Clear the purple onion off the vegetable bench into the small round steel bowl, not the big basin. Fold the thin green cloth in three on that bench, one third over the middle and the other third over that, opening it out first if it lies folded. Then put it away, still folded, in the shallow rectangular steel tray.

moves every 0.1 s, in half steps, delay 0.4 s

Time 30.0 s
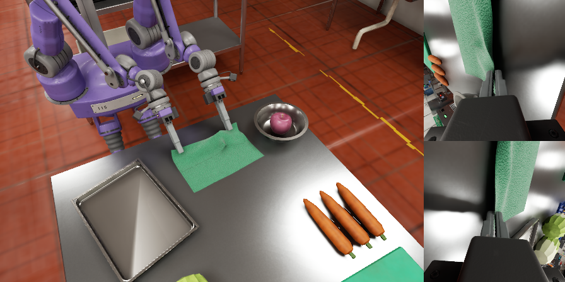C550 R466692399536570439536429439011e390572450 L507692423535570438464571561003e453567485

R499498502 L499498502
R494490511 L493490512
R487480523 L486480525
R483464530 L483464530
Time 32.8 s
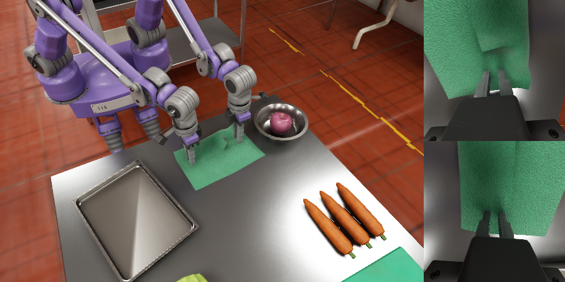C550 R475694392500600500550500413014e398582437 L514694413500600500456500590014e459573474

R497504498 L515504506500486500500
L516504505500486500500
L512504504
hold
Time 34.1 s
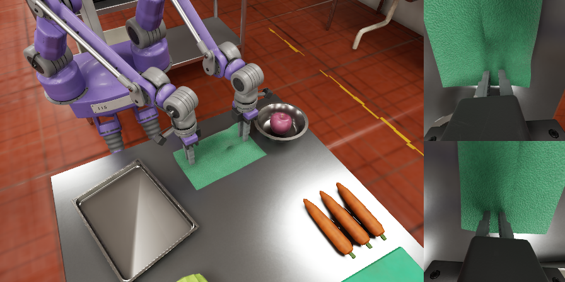C550 R474694392501600500550500413014e398582437 L518694415499600500443500582014e461574474

R503486490 L508486493
R510468477502500501512 L513468480501502498512
R526462452 L519464452501506498500
R542468429502500501522 L524468428502508501522
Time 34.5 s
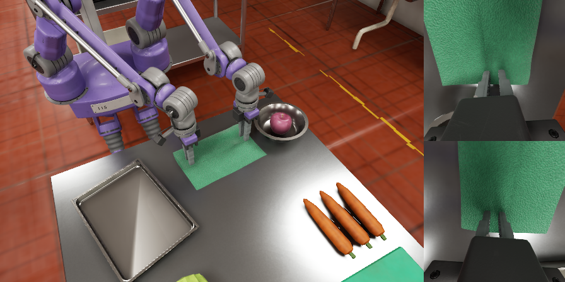C550 R474694392501600500550500413014e397582437 L519694415499600500443500582014e461574474

R545478424 L528478421502508501500
R539488432502500501509 L526488429502508501500
R527500455 L515500454500506500500
R513508477 L508508476500504500500
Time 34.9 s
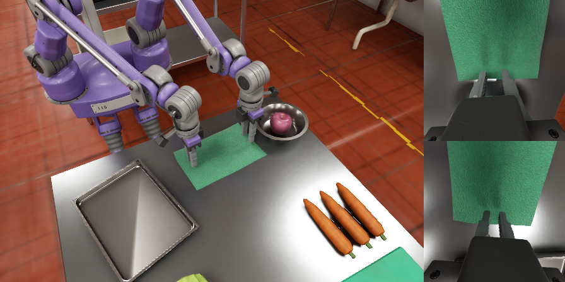C550 R479687382500600501550501413029e400586433 L523687406500600501446499584036e462576471

R504508491 L504508491
L501504498500500500503
hold
hold
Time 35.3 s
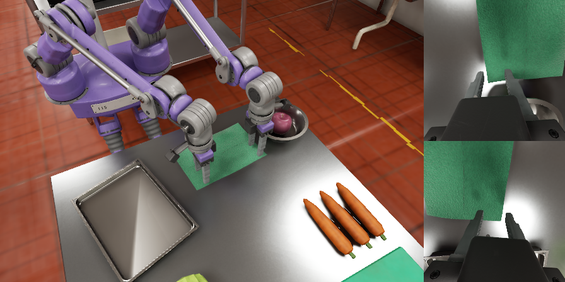C550 R485686371499600502550503413038e405594428 L526686395499600502450498586036e466581466

hold
L500500500
hold
hold
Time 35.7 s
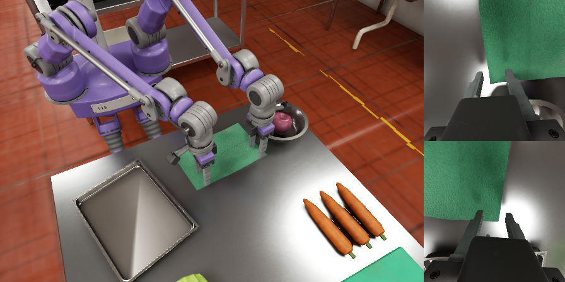C550 R486686371499600502550502413038e405595428 L527687394499600502450497587039e467582464

R500512503 L502512504
R502524507500498500500 L502524507500498500500
R502530507 L502528507
R502528504500498500500 L502528504500498500500
R500524503 L500526503
R499520502 L500520500
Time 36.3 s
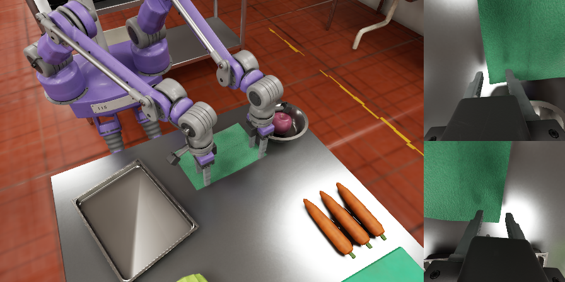C550 R486688371499600502550502413038e406595428 L527688395499600502450497587039e467582464

R500512500 L500512500
R500506500500500500492 L500506500500500500491
R499506502 L499506502
R498506503500500500484 L498506503500500500485
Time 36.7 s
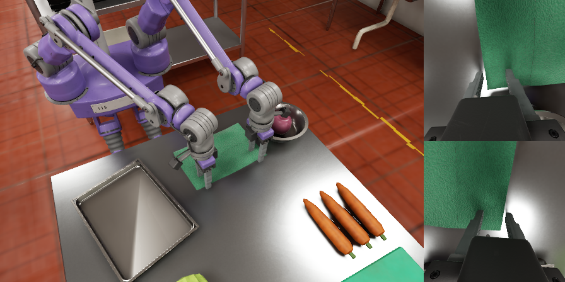C550 R486694372499600502551502414038e407597427 L527694396499600502449498586039e468584463

R498506503 L498506503
R498506503500500500490 L496506505498500499490
R496506505500500500490 L498508506
R495506504500500500493 L500508507500500500492
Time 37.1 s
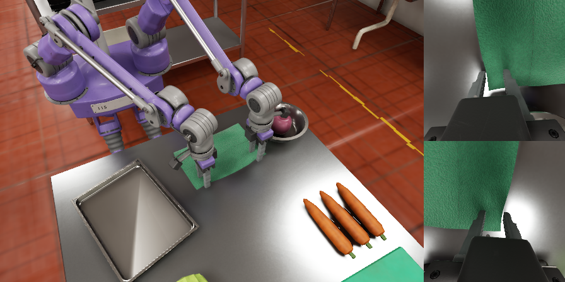C550 R486694373499600502551502414023e407597427 L527694396499600503449497586024e468584463

R495508504499500502493 L500508507
R496508502 L501508506
R496508502 L501508506
R495508504 L500508507
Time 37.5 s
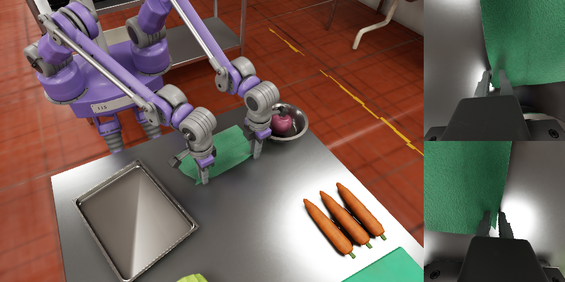C550 R485694374499600502551502414005e406596428 L525694397499600502449498586006e468583464

hold
R498506499
hold
R498504499 L504504501
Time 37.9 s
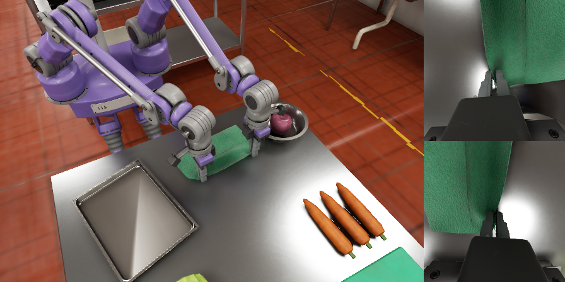C550 R484694375499600502551502414004e406595428 L525694398499600502449498586006e467583464

R498492499 L504494501
R498480499 L503482502
R498484499500500500495 L502484501
R500494500 L500492500500500500495
hold
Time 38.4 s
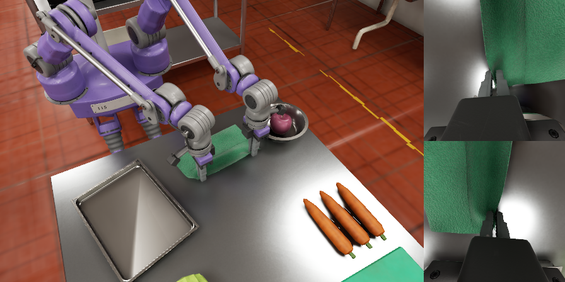C550 R484694375499600502551502414004e406595429 L525694399499600502449498586006e467582465

hold
hold
hold
hold
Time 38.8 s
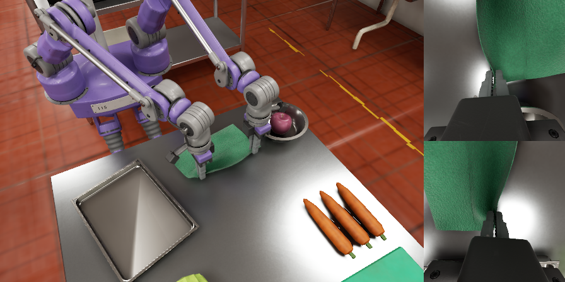C550 R484691375499600502551502414002e405593429 L525691399499600502449498586005e466581465

hold
R499486502494500495500 L498486503494500495500
R495470506484498491500 L494470508484500491500
R488460516474496485500 L482460524474496485500
R482460524464492478500 L472460537464492478500
R477468530458490473500 L465468546459490471500
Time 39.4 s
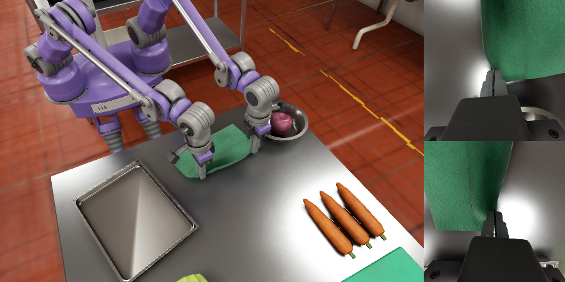C550 R484691375499600502551502414002e405593429 L525691399499600502449498586002e466581465

R476480535458492473500 L460480553459490471500
R476494535462494474500 L460496555462494474500
R476506532464496475500 L462508554464498475500
R478520529469498479500 L466520545469498479500
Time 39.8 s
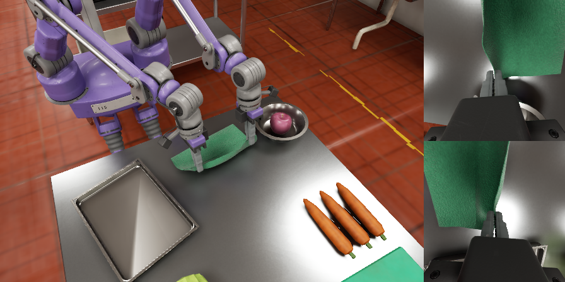C550 R481683379513597480553476419002e392576441 L521683404513597480447524581002e452567482

R483528525476500482500 L473528535475498483500
R491530516486500489500 L485530524486500489500
R494526508492500494513 L491526516492500494514
R495514506495500496500 L494514508495500496500
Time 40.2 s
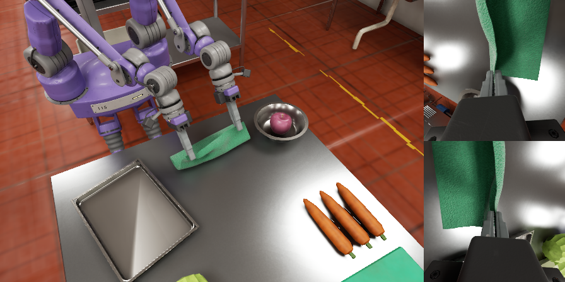C550 R477682385531585457549447431002e385570447 L513682415531585457451553569002e443562493

R495502506498500499527 L494502505498500499529
R496496505 L495496504
R496494505502500501517 L496494505502500501521
R496494505 L496494505
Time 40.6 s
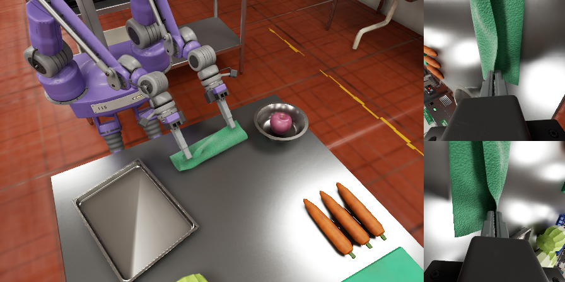C550 R474688390539574446543433440011e388571447 L509688421539574446456567560003e447564489

R495494506500500500500 L495492506
R488492516 L488492516
R479488527 L481488528
R471480538 L473480539
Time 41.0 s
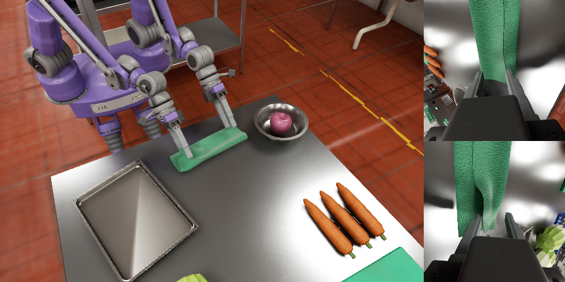C550 R473687391539574446543433440045e387571448 L508687422539574446456567560045e446563490

R469472544 L466474545
R474472538 L472472537
R481476525 L482476524
R492486511 L492486511
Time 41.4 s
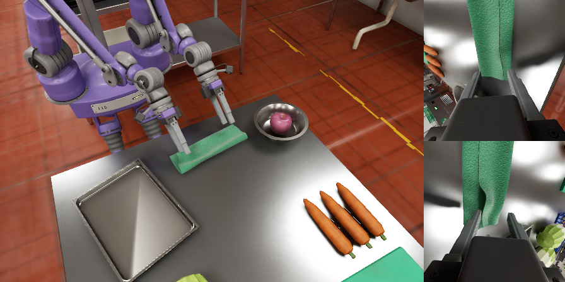C550 R470685394539574446543433440046e383569450 L506685426539574446456567560046e441562495

hold
hold
hold
R503508492516506509490 L508508489513502510491
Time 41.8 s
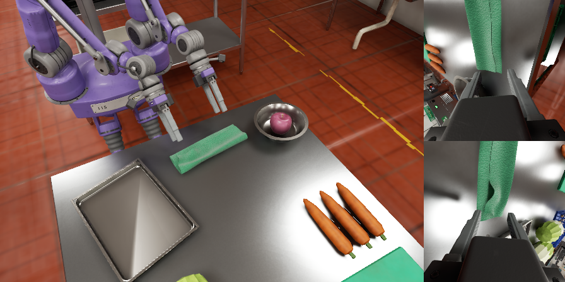C550 R464679402539574446543433440046e374564455 L499679434539575446456567560046e428559508

R506516485534514518470 L517516478531504521470
R511524476554522528500 L529524462552504534500
R513528472569526538465 L535528454565504544463
R514526475568526536500 L533526457563506543500
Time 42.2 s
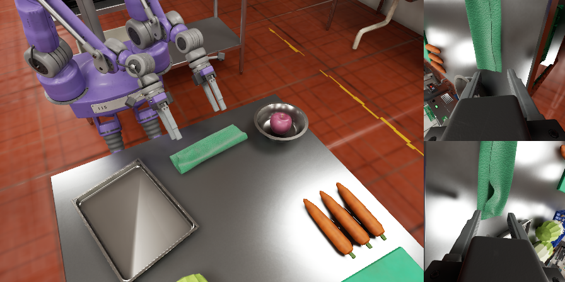C550 R465679402539574446543433440046e374564455 L500679434539574446456567560046e428559508

R510524483555522530500 L524526468552504537500
R506530489532512517500 L512532481531502521500
R503538492 L506536492
R500534497 L501532498
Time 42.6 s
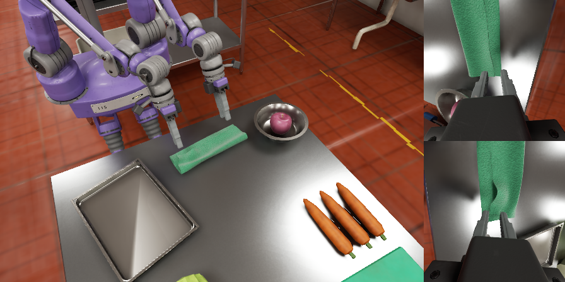C550 R466684398515595474542470414012e381568449 L505684427517595475447530579014e440561496

R501526498 L500524500
R501514498 L500514497
hold
R494504501500492500500 L499504502
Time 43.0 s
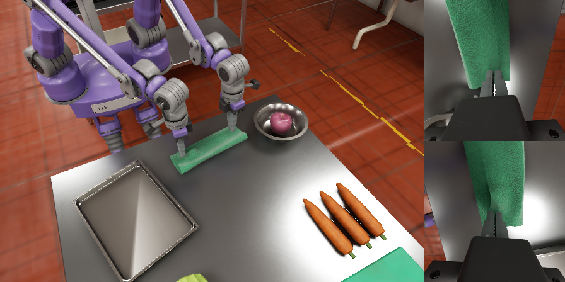C550 R468691395500600500535500406001e392577440 L509691421500600501446500584002e454568480

R489504502500486500500 L498504506
R486504502500484500500 L497504508
R483502502500482500500 L497504508
R483502502500482500500 L497504508
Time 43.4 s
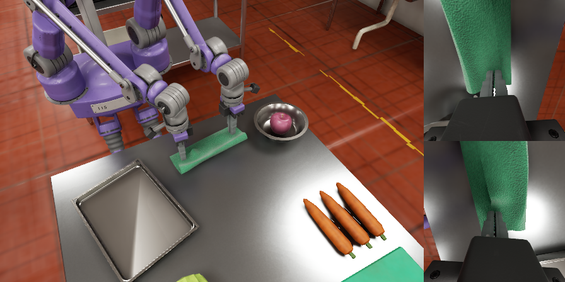C550 R468694395500600500535500406001e394578439 L509694421500600500446500584002e455569478

R483504502500482500500 L497504508
R485504504499482502500 L498504509
R486504502499484502500 L498504509
R490504500
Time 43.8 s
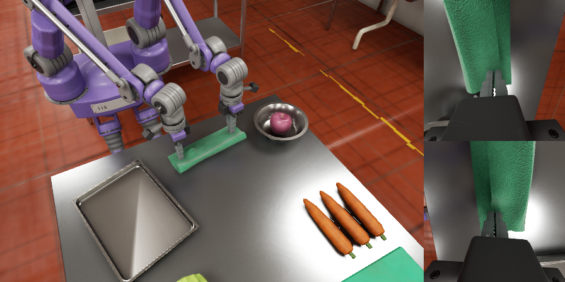C550 R466694395501600500546500411001e392577439 L508694422500600500446500584002e455569479

R496504499502496501500
R497504500
hold
R498500499 L502502501
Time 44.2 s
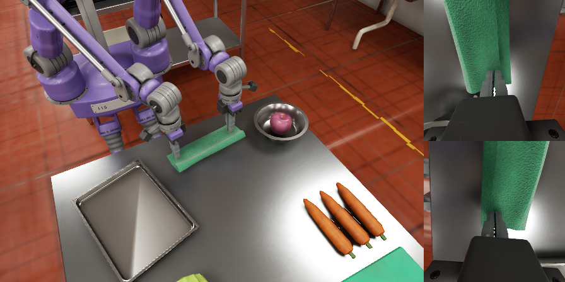C550 R463694396501600500557499418001e391576440 L507694424500600500446500584002e454568480

R504484495 L502486497
R513468492503502500522 L504468488504500498521
R532462484507504498500 L507462468510500493500
R548468473511506496532 L509466452516498489534
